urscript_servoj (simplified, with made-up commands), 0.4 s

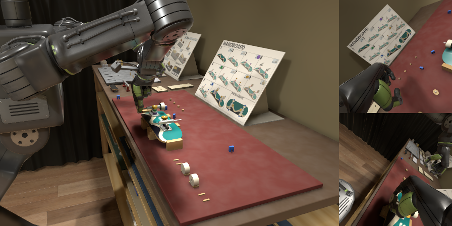R joints 112 16 -118 112 109 -26 -7, 347 77 83, -1 0 -100, -1 100 0, 12, tips 15 28 124, 15 65 125, 6 45 63, -10 43 56, -22 42 51. L joints 107 76 -105 115 81 -55 24, 470 305 130, 0 0 -100, -94 34 0, 13, tips 18 -27 106, 18 -67 108, 6 -44 74, -10 -40 66, -21 -39 59. Torso joints 401. Base. Camera 136 -851 425, 31 88 -36, 94 -34 -1
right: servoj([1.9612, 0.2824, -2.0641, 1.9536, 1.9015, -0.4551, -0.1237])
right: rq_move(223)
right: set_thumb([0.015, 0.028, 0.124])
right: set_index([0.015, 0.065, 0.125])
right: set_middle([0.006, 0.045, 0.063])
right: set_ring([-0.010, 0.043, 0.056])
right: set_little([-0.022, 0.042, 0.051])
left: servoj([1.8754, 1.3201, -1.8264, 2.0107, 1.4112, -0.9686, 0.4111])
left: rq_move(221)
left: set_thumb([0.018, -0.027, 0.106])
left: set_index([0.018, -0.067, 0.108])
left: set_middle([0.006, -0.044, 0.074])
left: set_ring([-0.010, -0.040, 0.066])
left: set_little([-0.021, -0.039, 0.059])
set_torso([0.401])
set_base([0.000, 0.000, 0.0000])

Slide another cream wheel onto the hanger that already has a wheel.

right: servoj([1.9186, 0.2944, -2.0286, 1.8956, 1.9369, -0.5068, -0.1995])
right: rq_move(255)
right: set_thumb([0.016, 0.041, 0.120])
right: set_index([0.017, 0.050, 0.121])
right: set_middle([0.006, 0.044, 0.063])
left: rq_move(219)
left: set_little([-0.021, -0.039, 0.060])
set_base([0.000, 0.000, 0.0001])
